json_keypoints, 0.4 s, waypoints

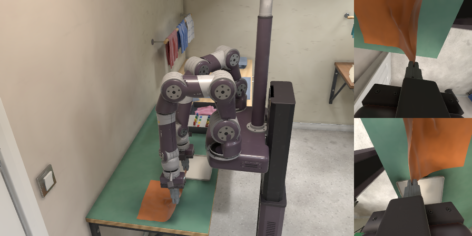R 256 26 129, -7 -9 -99, 100 3 -8, 2. L 249 258 134, -8 8 -99, -100 -3 8, 2. Base. Camera -45 1204 1040, 24 -85 -47, -97 -24 -6
{"right": {"points": [265.2, 37.7, 248.0, 245.5, 26.0, 129.7, 267.2, 26.7, 128.0]}, "left": {"points": [258.7, 248.2, 253.0, 237.7, 257.7, 134.7, 259.4, 258.3, 132.9]}, "base": [0.0, 0.0, 0.000]}

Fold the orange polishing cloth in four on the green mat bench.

{"right": {"points": [235.9, 36.2, 230.5, 208.7, 24.7, 113.7, 229.6, 25.3, 110.7]}, "left": {"points": [228.5, 245.8, 234.6, 198.7, 255.8, 118.1, 223.4, 256.6, 114.5]}}
